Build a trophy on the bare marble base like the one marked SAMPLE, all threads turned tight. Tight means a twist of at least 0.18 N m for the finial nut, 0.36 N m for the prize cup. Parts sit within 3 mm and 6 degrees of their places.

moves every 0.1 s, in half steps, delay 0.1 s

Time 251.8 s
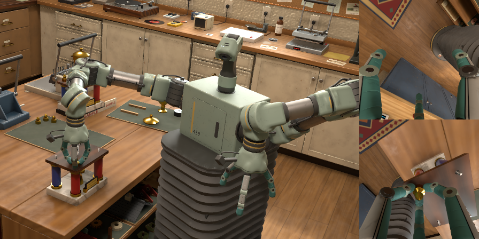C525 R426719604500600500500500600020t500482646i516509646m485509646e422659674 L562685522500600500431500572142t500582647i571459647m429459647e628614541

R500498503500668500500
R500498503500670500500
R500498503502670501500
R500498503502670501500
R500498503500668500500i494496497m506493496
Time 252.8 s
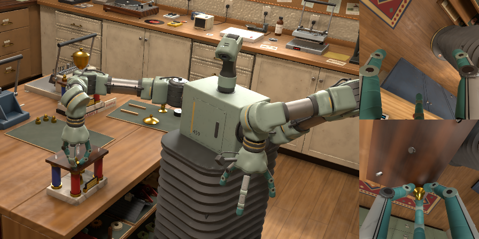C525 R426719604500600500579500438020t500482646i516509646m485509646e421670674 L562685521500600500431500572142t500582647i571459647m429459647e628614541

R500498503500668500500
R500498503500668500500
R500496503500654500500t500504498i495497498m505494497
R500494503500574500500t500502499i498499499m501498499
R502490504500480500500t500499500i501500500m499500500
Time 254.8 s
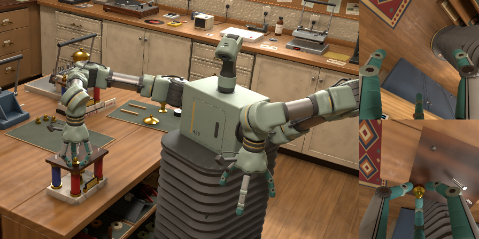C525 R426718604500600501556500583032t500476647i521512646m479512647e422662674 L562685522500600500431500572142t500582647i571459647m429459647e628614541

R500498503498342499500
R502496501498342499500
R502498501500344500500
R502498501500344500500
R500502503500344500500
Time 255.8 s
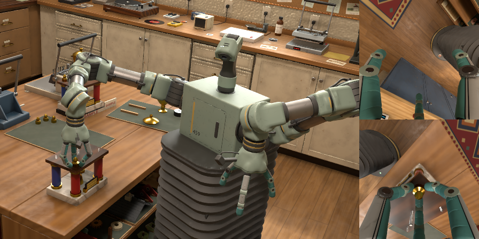C525 R426719604500600500400500508025t500480647i519510646m482511647e423653674 L562685522500600500431500572142t500582647i571459647m429459647e628614541

R500498503500434500500t500500499i496498500m504497500
Rt500499500i496498500m501500500
R500498503500490500500t500504498i497498498m504500498
Rt500508497i493496496m508498496
Rt500507498i495496497m507498497
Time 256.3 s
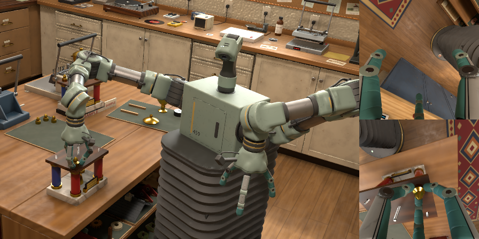C525 R426719604500600500405500470021t500481646i516509647m484508647e424652674 L562685522500600500431500572142t500582647i571459647m429459647e628614541

hold
R502498501500508500500
R502498501500550500500m505497498
R502498501500598500500t500505498
R502498501500638500500
R502498501500656500500
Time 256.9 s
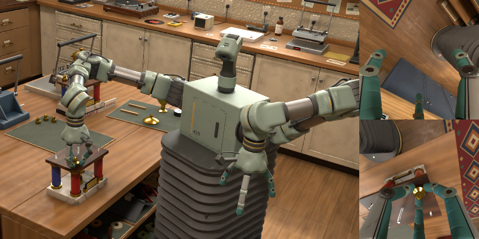C525 R426719604500600500401500489020t500482647i516509646m484509646e423653674 L562685522500600500431500572142t500582647i571459647m429459647e628614541

R502498501500664500500
R500498500500666500500i493496497m506496497
R500498500500666500500t500506497i492495496m507495496
R500498500500668500500t500507497m508495496
R499498502502668501500
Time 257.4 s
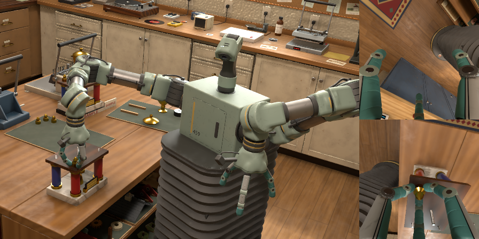C525 R426719604501600500442500581020t500482646i516509646m484509646e423657674 L562685522500600500431500572142t500582647i571459647m429459647e628614541

R499496502502668501500
R499496502502668501500
R500496503500668500500
R500496503499668502500
R500496503500668500500
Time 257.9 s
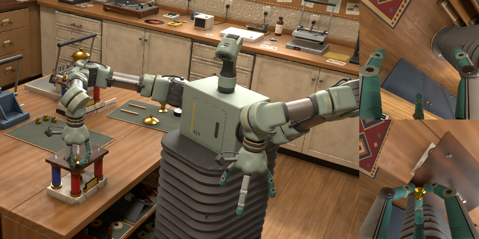C525 R426719604500600500547500588020t500482646i516509646m484509646e422661674 L562685521500600500431500572142t500582647i571459647m429459647e628614541

R500496503500668500500
R500496503500668500500
R500496503500668500500
R500496503500666500500t500505498m505494497
R500496503500666500500i494497497m504495498
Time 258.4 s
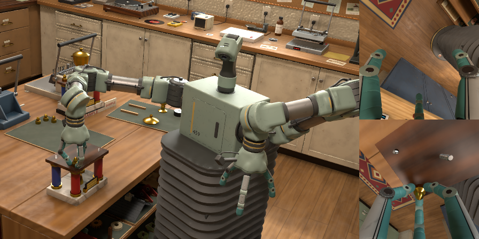C525 R426719604500600500600500497020t500482646i517509646m485509646e421667674 L562685521500600500431500572142t500582647i571459647m429459647e629614541

R500496503500650500500t500503499i494499498m503495498
R502492501500570500500t500501499i498500499m501498499
R500490500500476500500t500499500i500502500m500499500
R500492500500396500500t500498500i501503500m499500499
R502494501500356500500t500497500i502503500m498501500
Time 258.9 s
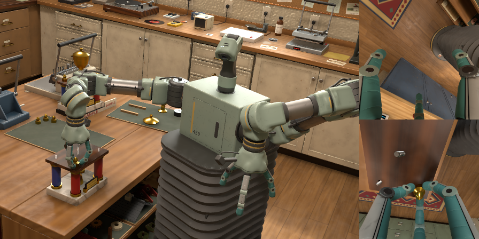C525 R426719604500600500573500431023t500481646i519507647m484511647e421671673 L562685522500600500431500572142t500582647i571459647m429459647e629614541

R503500502500342500500t500496500i503502500m497502500
R502502504500338500500t500504500i495499500m503497500
R500502503500336500500t500505500i495499500
R500500503500344500500t500505500i494499500
R502498501500384500500t500501499i498500499m502499499
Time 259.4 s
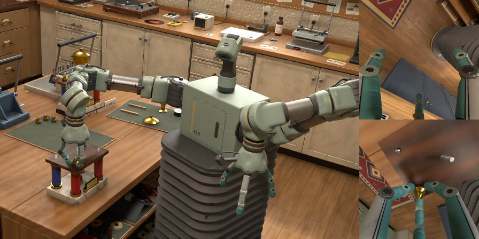C525 R426719604500600500597500524023t500481647i518509647m483510647e422665674 L562685522500600500431500572142t500582647i571459647m429459647e628614541

R503498502500430500500t500504498i495497497m507497497
Rt500506497i493495496m510497495
Rt500504498i495495497m508498496
Rm508499497
Rt500504498i495494497
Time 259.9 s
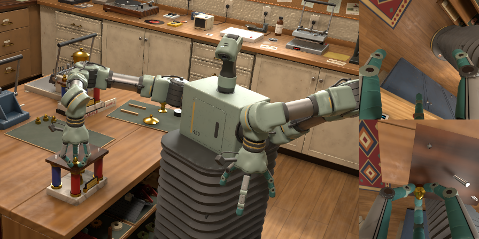C525 R426719604500600500573500569020t500482646i516510646m484508646e422662674 L562685521500600500431500572142t500582647i571459647m429459647e629614541

Rt500508497i491492495m513497495
Rt500517491i479485486m524491486
Rt500527483i468479474m535484473
Rt500529482i466478471m537483470
R500496503500506500500m537484471
R499494504500540500500
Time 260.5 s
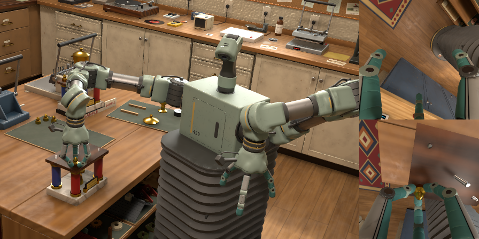C525 R426720604500600500572500569017t500484645i515509646m485506646e422662674 L562685521500600500431500572142t500582647i571459647m429459647e629614541

R499494504500572500500m536485471
R499494504500572500500i466478470
R499494504499550502500
hold
Ri462483471m531481473
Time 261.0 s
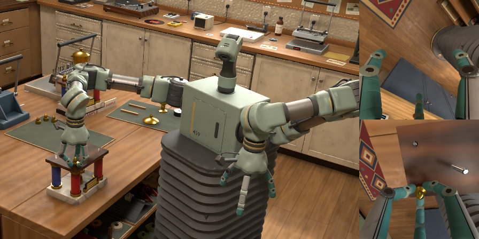C525 R426720603500600500590500543017t500484645i519506646m489510645e422664674 L562685521500600500431500572142t500582647i571459647m429459647e629614541

hold
hold
Ri461484470m530480473
hold
R501494506498506499500
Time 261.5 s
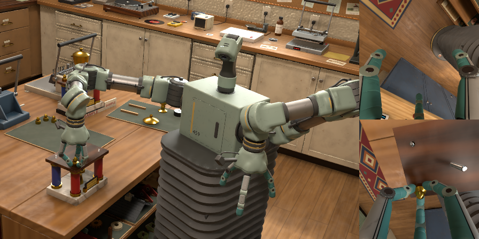C525 R426720603500600500592500539017t500484645i519505646m489510645e422664674 L562685521500600500431500572142t500582647i571459647m429459647e629614542

R501494506498524499500
R501494506498542499500i460485470m529479473
R501494506500542500500
hold
R502494504
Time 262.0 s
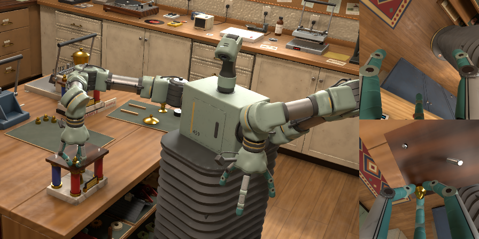C525 R426720604500600500597500524017t500484645i519506646m489510645e422665674 L562685521500600500431500572142t500582647i571459647m429459647e629614541

Rt501527482i460486470m529479473
hold
hold
Rt500515493i478491488m516488489
Rt500500501i500499500m501500500
Rt500498500i501500500m499501500
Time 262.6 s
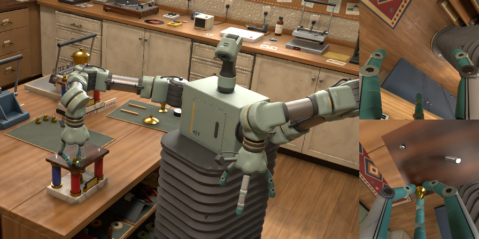C525 R426719604500600501598500520018t500484646i519506646m489510645e422665674 L562685522500600500431500572142t500582647i571459647m429459647e629614541

Rt500498500i501501500m498501500
Rt500497499i501502499m497501499
Ri502502499m497501499
Rt500498499
Rt500499500i500501500m496502500
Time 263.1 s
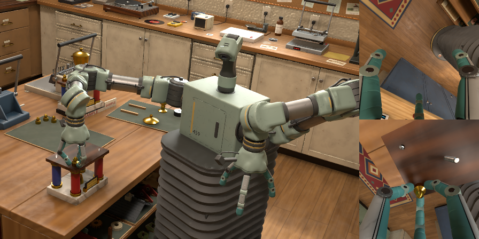C525 R426719604500600500598500520026t500479646i523508646m485511645e422665674 L562685522500600500431500572142t500582647i571459647m429459647e629614541

Rt500498501i499502501m496501501
R501498506t500498501i498503501m496500501
Rt500503501i495501501m501497502
Ri494500500m502497501
Rt500505500i495498500m503497500
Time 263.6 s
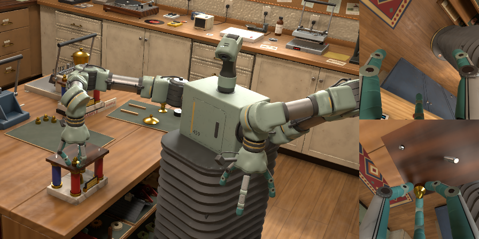C525 R426719604500600500598500520028t500479647i520511647m482511647e422665674 L562685522500600500431500572142t500582647i571459647m429459647e628614541

Ri495497500m505497500
Rt500500499i499500500
Rm505497500
Rt500505498i494497497m504498497
Rt500507498i491495496m505497496
Rt500506499i492496497m504498497
Ri492495496m505497497
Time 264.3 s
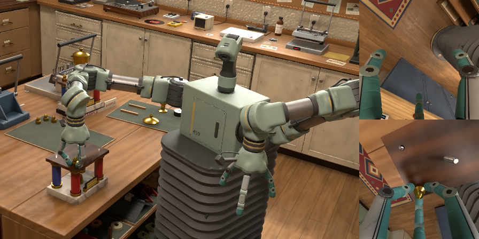C525 R426719604500600500598500520021t500481646i517510647m485508646e422665674 L562685522500600500431500572142t500582647i571459647m429459647e629614541

Rt500505498
Ri493495497
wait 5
R503496502
hold
hold
Rt500507497i490494495m508496496
Rt500514494i482489490m516491491
Rt500522489i473484482m525486483
R502496501498508499500t500523488i472484481m526485482
R502496501498540499500t500524487i470483479m527485480
R503496502498574499500t500526485i467481475m530483477
R503496502500572500500t500529482i464480471m532481473
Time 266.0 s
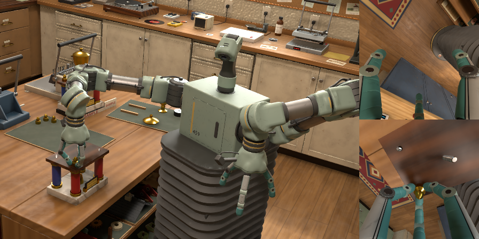C525 R426719604500600500599500511018t500482646i517508647m487508646e421665674 L562685522500600500431500572142t500582647i571459647m429459647e629614541

Rt500530481i462481469m532479471
Ri462485470m532477471
Rm531476471
Ri461488471m530475471
hold
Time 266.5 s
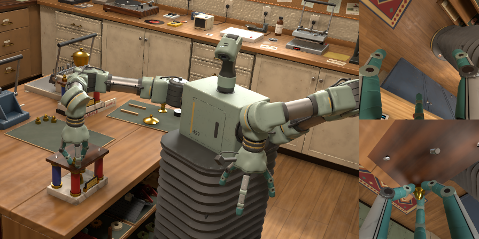C525 R426720605500600500599500484017t500483646i517503646m489511645e421667674 L561685522500600500431500572142t500582647i571459647m429459647e629614541

R503494500500504500500i460489471m530474471
R503494500500518500500
R503494500500532500500
R503494500499532502500i459491470m529473470
hold
hold
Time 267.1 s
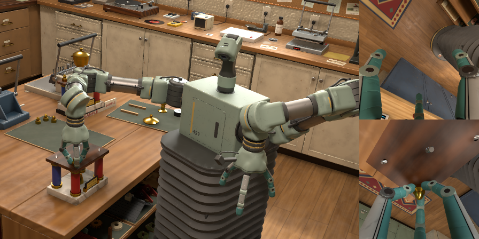C525 R426720605500600501596500473017t500483646i517503646m489511646e421668674 L562685522500600500431500572142t500582647i571459647m429459647e629614541

Rt501529481i459491470m529472470
R503494500498502499500
Rt501529481i459492470m529471470
hold
R503494500500506500500t501529481i458493471
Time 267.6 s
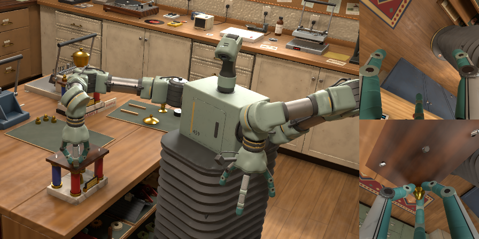C525 R426720605500600500595500468017t500483646i517504646m488510646e421668674 L562685522500600500431500572142t500582647i571459647m429459647e629614541

R503494500500528500500
R503494500500552500500
R502494497499550502500
R502494497499534502500t501529481i462490472m532473469
hold
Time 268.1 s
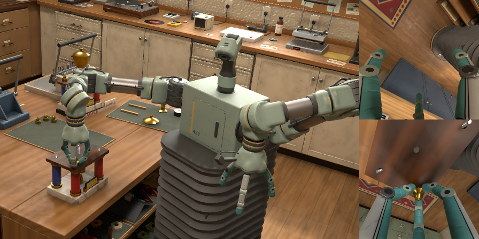C525 R426719605501600500587500451017t500483646i514507646m484508646e421669674 L562685522500600500431500572142t500582647i571459647m429459647e628614541

hold
R502494497500504500500
hold
hold
R502494497499530502500
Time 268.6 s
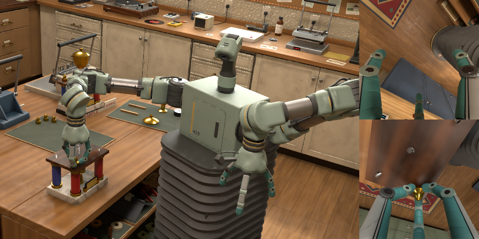C525 R426719605500600500584500446017t500483646i514507646m484507646e421670674 L561685522500600500431500572142t500582647i571459647m429459647e628614541

R502494497499554502500
R502494497499554502500
R502494497500538500500
R501494498500518500500i462492472m533473468
hold
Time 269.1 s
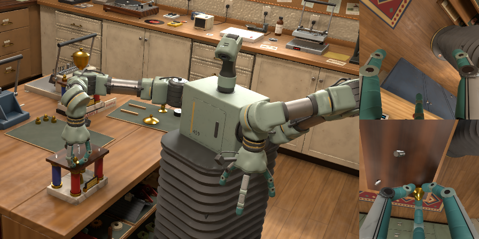C525 R426720605500600500569500428017t500483646i514506646m485508646e421671674 L562685522500600500431500572142t500582647i571459647m429459647e628614541

hold
hold
Rt500516492i478494488m519486487
R501492498t500499500i499500500m501500500
Rt500499500i501501500m499500500
Rt500498500i501502500m498500500
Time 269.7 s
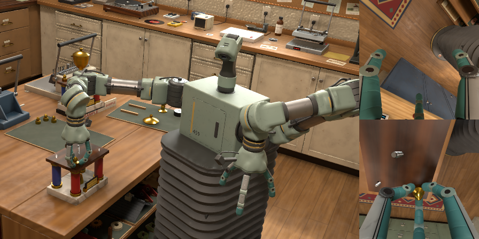C525 R426719605500600500567500426020t500481646i516506647m484509647e421671674 L562685522500600500431500572142t500582647i571459647m429459647e628614541

Rt500498499i502503499m497501499
Rt500495499i505504499m495503499
Rt500495500i505505500m495503500
R502498501m497503501
R500494503i503503501m497502501
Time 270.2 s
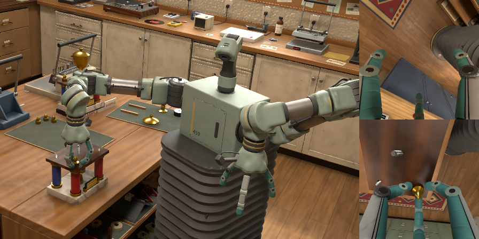C525 R426719604500600500567500426033t500474646i521511646m479511646e421671674 L562685522500600500431500572142t500582647i571459647m429459647e629614541

R499470504
R496444512500496500500m499501500
R491418530502490501500
R482410553500484503500
R469422589500474503500
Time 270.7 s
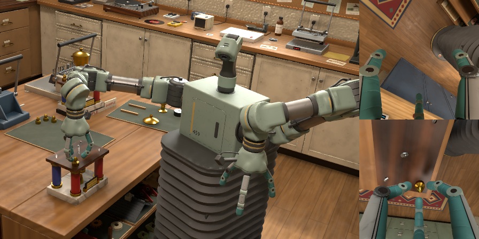C525 R425711606500600500569500427037t500474646i523513647m477513647e421667675 L562685521500600500431500572142t500582647i571459647m429459647e629614541

R459442618502464504500
R448470644503456502500
R442492655505452503500
R440506661505450503500
R441514664505450503500
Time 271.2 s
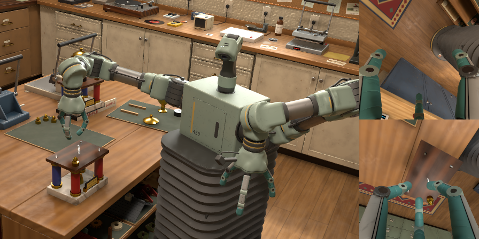C525 R416703630497600501585503447037t500474646i523513647m477513647e424659695 L562685522500600500431500572142t500582647i571459647m429459647e629614541

R441518664505448503500
R441520664507448505500
R442520662507448505500
R442522662507448505500
R440528661508450503500
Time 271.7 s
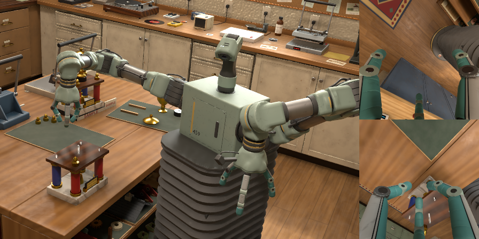C525 R405706661494600503597506478037t500474646i523513647m477513647e433663721 L562685522500600500431500572142t500582647i571459647m429459647e628614541

R442534659508450503500
R443542658508450503500
R444550656508450503500
R444554656508450503500
R444556656508450503500
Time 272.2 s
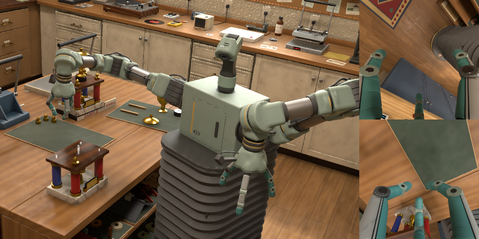C525 R394713689492600504599508508037t500474646i523513647m477513647e445672737 L562685522500600500431500572142t500582647i571459647m429459647e628614541

R445556655509452504500
R445558655509452504500
R446558653510452502500e525516520
R445558655510452502500e516516512
R445558655510452502500
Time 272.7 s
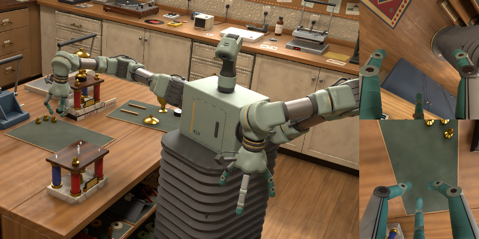C525 R382726722489599507590507542037t500474646i523513647m477513647e452676745 L561685522500600500431500572142t500582647i571459647m429459647e628614541

R446558653510452502500
R447558648510452502500
R450558641509454501500
R456552621508462503500
R465542595508470503500
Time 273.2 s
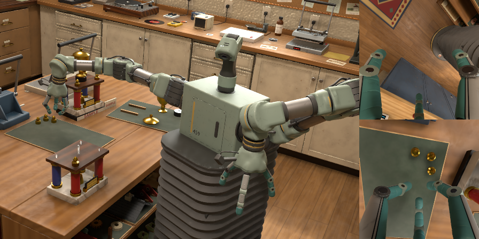C525 R371738750487599508573504568037t500474646i523513647m477513647e451677743 L561685522500600500431500572142t500582647i571459647m429459647e628614541

R476524562
hold
hold
R500496503500498503500
hold
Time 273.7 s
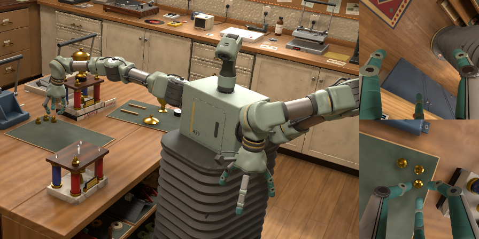C525 R367743761484598509565503576037t500474646i523513647m477513647e443675736 L561685522500600500431500572142t500582647i571459647m429459647e628614541

hold
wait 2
R503496500
R503504500
R503520500
R503534500
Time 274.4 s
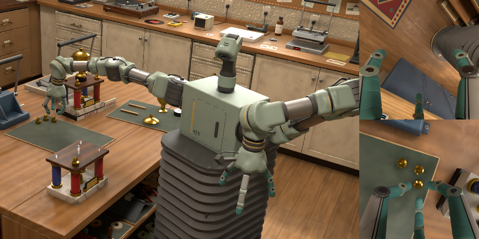C525 R367743761484598509565504576037t500474646i523513647m477513647e444675736 L561685522500600500431500572142t500582647i571459647m429459647e628614541

R503544500
R503546500
R503546500
R504536501
R504522501
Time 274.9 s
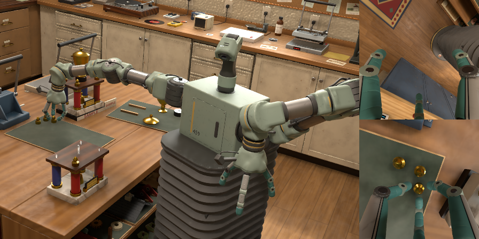C525 R367752760484598509565503576037t500474646i523513647m477513647e441677733 L561685522500600500431500572142t500582647i571459647m429459647e628614541

hold
R503502500500500500500
Rt500505500i495497500m503498501
hold
Rt500505500i495497500
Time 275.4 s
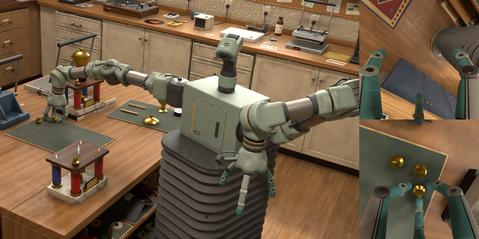C525 R368754761484598509565503576034t500475647i523513647m479512646e440678732 L562685522500600500431500572142t500582647i571459647m429459647e628614541

Rt500505500i495497500m503498501
Rt500505500i495497500m503498501
Rt500505500i495497500m503498501
Rt500502499i496498498m501500500
Rt500505497i492495495m505497497
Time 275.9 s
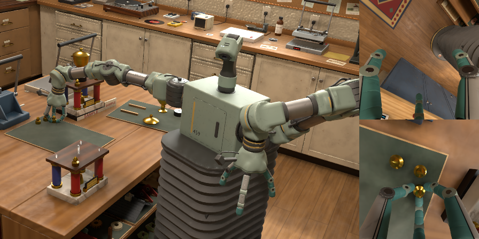C525 R368754761484598509565503576022t500481647i517510648m484509646e440678732 L562685522500600500431500572142t500582647i571459647m429459647e628614541

Rt500509495i487493492m510494494
Rt500510495i487493493m511494494
Ri488493494
Rt500509496
hold
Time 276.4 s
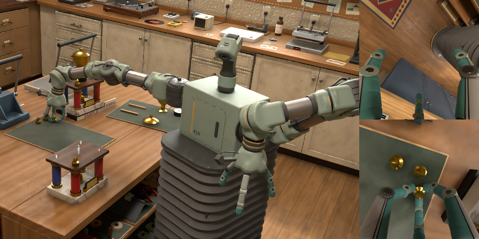C525 R367755761484598509565503576020t500482646i515509646m484509645e440678732 L561685522500600500431500572142t500582647i571459647m429459647e628614541

hold
R507474483500492497500
R513450465501482496500
R521424432502464494500t500507497i490494495m508495496
R528406405503448492500t500506498i492495497m507496498
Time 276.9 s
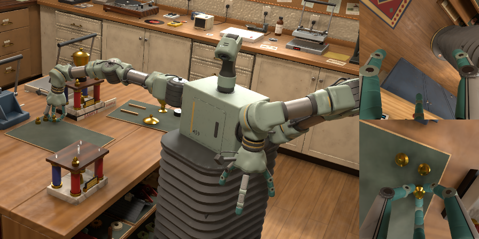C525 R368752758486599508561502579020t500482646i516509646m484509645e442677734 L561685522500600500431500572142t500582647i571459647m429459647e628614541

R534398382504436491500
R537398367506426492500t500507497i491495495m508495496
R541402358504420491500t500508496i489494494m510494495
R542406353502418490500t500509496i488493494m511494494
R544408350502416490500
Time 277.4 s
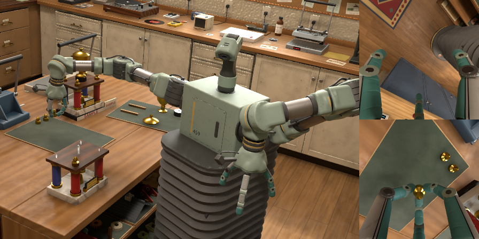C525 R374734734489599504521498598020t500482646i515509646m484509646e450676743 L561685522500600500431500572142t500582647i571459647m429459647e628614541

R545408349501416488500
R545408349501416488500
R544410347500416490500
R545414346499416492500
R546420344496414492500
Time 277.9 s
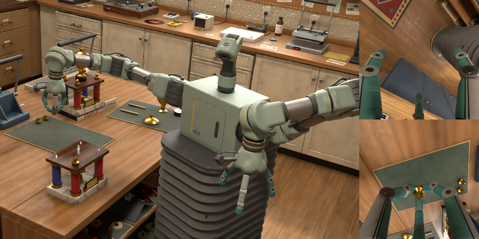C525 R382717705494600501466497594020t500482646i515509646m484509646e446673739 L561685522500600500431500572142t500582647i571459647m429459647e628614541

R547436340496412492500
R549456334493408493500t500505498i492496497m507496497
R551474330493406493500
R550486328492404494500i492496496
R550494328491404496500
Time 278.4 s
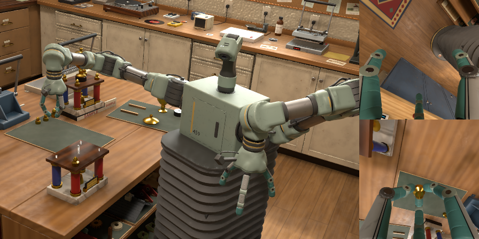C525 R391707673500600496418503558020t500482646i516509647m484509646e437668727 L561685522500600500431500572142t500582647i571459647m429459647e628614541

R550496328490404498500e451478399
R550498328487406498500
R550498328487406498500
R551500330486408500500t500507497i491495495m509495495
R548504338484410501500t500506498i492496497m508495496
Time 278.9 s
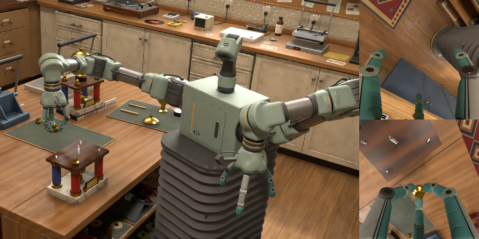C525 R400707639506599491400506497020t500482646i515509646m484509646e428664708 L562685522500600500431500572142t500582647i571459647m429459647e628614541

R543510359486422502500i492495496
R535516388487438501500
R525514427492460501500i492496496
hold
R505502486
